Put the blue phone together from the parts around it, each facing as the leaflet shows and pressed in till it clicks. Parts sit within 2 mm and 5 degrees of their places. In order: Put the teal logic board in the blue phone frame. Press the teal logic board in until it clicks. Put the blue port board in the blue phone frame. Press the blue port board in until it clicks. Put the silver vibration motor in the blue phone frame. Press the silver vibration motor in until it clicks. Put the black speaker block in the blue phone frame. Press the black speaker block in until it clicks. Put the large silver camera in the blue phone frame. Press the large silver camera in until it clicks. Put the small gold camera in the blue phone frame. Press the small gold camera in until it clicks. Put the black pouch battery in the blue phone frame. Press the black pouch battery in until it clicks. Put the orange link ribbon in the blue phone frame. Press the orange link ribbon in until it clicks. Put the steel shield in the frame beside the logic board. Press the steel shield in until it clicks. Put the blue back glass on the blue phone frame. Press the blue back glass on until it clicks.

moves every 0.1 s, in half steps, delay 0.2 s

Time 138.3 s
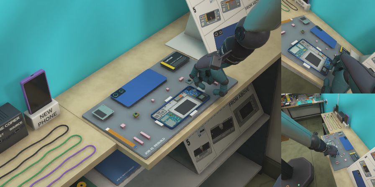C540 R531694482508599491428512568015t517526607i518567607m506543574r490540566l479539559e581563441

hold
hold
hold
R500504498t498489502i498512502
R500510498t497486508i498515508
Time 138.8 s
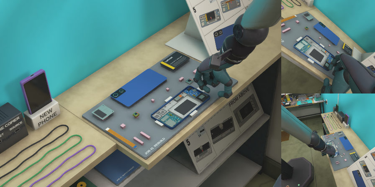C540 R532694480512599488428517567015t517526607i518567607m506543574r490540566l479539559e579561440

R500514498t497487508
R500512498i499507505
R500512498t500497502
R502512498t501499500
R502514498
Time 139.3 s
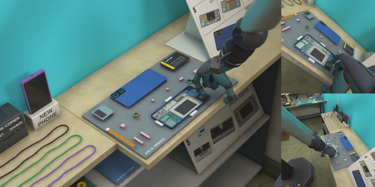C540 R532697480512599488428517567039t514510616i515584616m506543574r490540566l479539559e578563441

R502516498
R504520496
R504522496i500504502
R506522494
R506518494i499507504
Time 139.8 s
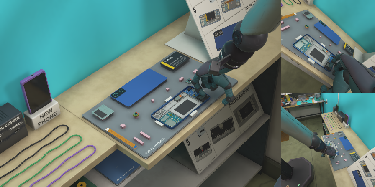C540 R532698481511599490428515568037t515509615i516580614m506543574r490540566l479539559e579565442

R506508492i499508504
R506498492i499509504
R506488492i499510504
R504480496i499509503
R502482498i499508502
